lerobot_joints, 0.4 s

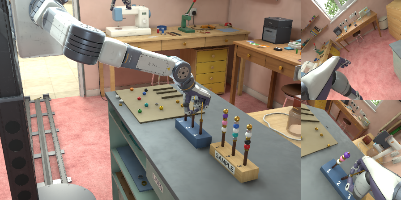R joints 50 81 -71 92 89 -33 -10, 522 -476 93, 0 0 -100, 96 29 0, 3, tips 18 33 107, 19 57 108, 7 45 65, -10 42 57, -22 42 52. L joints 79 74 -51 117 69 -96 52, 500 375 385, 0 0 -100, -96 -29 0, 96, tips 15 12 123, 21 -106 124, 4 -106 125, -13 -107 122, -28 -104 102. Torso joints 761. Base. Camera -22 -1452 591, 33 87 -37, 93 -36 0
{"right_j1.pos": 50.0, "right_j2.pos": 81.3, "right_j3.pos": -71.0, "right_j4.pos": 92.0, "right_j5.pos": 89.5, "right_j6.pos": -32.8, "right_j7.pos": -9.9, "right_grip.pos": 3, "right_thumb_x.pos": 17.8, "right_thumb_y.pos": 33.3, "right_thumb_z.pos": 106.7, "right_index_x.pos": 18.5, "right_index_y.pos": 56.9, "right_index_z.pos": 107.9, "right_middle_x.pos": 6.7, "right_middle_y.pos": 44.9, "right_middle_z.pos": 64.7, "right_ring_x.pos": -10.2, "right_ring_y.pos": 42.3, "right_ring_z.pos": 57.3, "right_little_x.pos": -21.6, "right_little_y.pos": 41.5, "right_little_z.pos": 51.9, "left_j1.pos": 79.5, "left_j2.pos": 73.6, "left_j3.pos": -51.3, "left_j4.pos": 117.1, "left_j5.pos": 68.9, "left_j6.pos": -96.0, "left_j7.pos": 52.4, "left_grip.pos": 100, "left_thumb_x.pos": 15.0, "left_thumb_y.pos": 12.0, "left_thumb_z.pos": 123.1, "left_index_x.pos": 21.1, "left_index_y.pos": -105.7, "left_index_z.pos": 124.2, "left_middle_x.pos": 4.0, "left_middle_y.pos": -106.2, "left_middle_z.pos": 125.3, "left_ring_x.pos": -12.6, "left_ring_y.pos": -106.9, "left_ring_z.pos": 121.5, "left_little_x.pos": -28.2, "left_little_y.pos": -104.4, "left_little_z.pos": 102.2, "t1.pos": 760.7, "forward.pos": 0.0, "left.pos": 0.0, "turn_left.pos": 0.0}

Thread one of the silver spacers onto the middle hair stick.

{"right_j1.pos": 50.0, "right_j2.pos": 81.2, "right_j3.pos": -71.0, "right_j4.pos": 92.0, "right_j5.pos": 89.5, "right_j6.pos": -32.7, "right_j7.pos": -9.9, "right_grip.pos": 14, "right_thumb_x.pos": 17.3, "right_thumb_y.pos": 24.5, "right_thumb_z.pos": 107.1, "right_index_x.pos": 17.4, "right_index_y.pos": 67.7, "right_index_z.pos": 107.3, "right_middle_x.pos": 6.6, "right_middle_y.pos": 43.9, "right_middle_z.pos": 66.7, "right_ring_x.pos": -10.2, "right_ring_y.pos": 42.3, "right_ring_z.pos": 59.3, "right_little_x.pos": -21.6, "right_little_y.pos": 40.6, "right_little_z.pos": 53.9, "left_j1.pos": 79.5, "left_j2.pos": 73.6, "left_j3.pos": -51.3, "left_j4.pos": 117.1, "left_j5.pos": 68.9, "left_j6.pos": -96.0, "left_j7.pos": 52.4, "left_grip.pos": 100, "left_thumb_x.pos": 15.0, "left_thumb_y.pos": 12.0, "left_thumb_z.pos": 123.1, "left_index_x.pos": 21.1, "left_index_y.pos": -105.6, "left_index_z.pos": 124.2, "left_middle_x.pos": 4.0, "left_middle_y.pos": -106.2, "left_middle_z.pos": 125.3, "left_ring_x.pos": -12.6, "left_ring_y.pos": -106.9, "left_ring_z.pos": 121.5, "left_little_x.pos": -28.2, "left_little_y.pos": -104.4, "left_little_z.pos": 102.2, "t1.pos": 760.7, "forward.pos": 0.0, "left.pos": 0.2, "turn_left.pos": 0.0}
